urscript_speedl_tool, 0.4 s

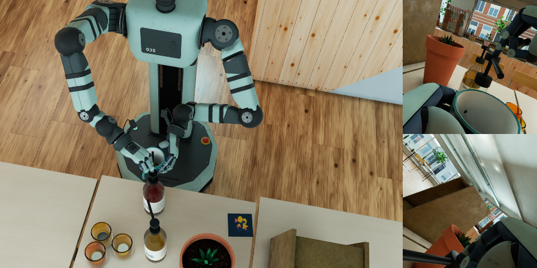R -74 1440 800, 44 82 -37, 63 -57 -52, 0, tips 18 37 68, 15 39 104, 5 37 63, -8 34 56. L -71 1528 887, -80 35 -48, -52 -2 86, 75, tips 12 7 104, 17 -82 106, 3 -78 106, -11 -77 103. Camera 1715, 5 83 55, 100 -6 0

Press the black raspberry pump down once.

speedl(in_tool([-0.001, 0.030, -0.041, 0.00, 0.00, 0.00]), a=5) # right
rq_move(255) # right
set_thumb([0.000, 0.000, 0.000]) # right
set_index([0.000, 0.007, 0.002]) # right
set_middle([0.000, 0.000, 0.000]) # right
set_ring([0.000, 0.000, 0.000]) # right
speedl(in_tool([0.000, 0.000, 0.000, 0.00, 0.00, 0.00]), a=5) # left
rq_move(65) # left
set_thumb([0.000, 0.000, 0.000]) # left
set_index([0.000, 0.000, 0.000]) # left
set_middle([0.000, 0.000, 0.000]) # left
set_ring([0.000, 0.000, 0.000]) # left
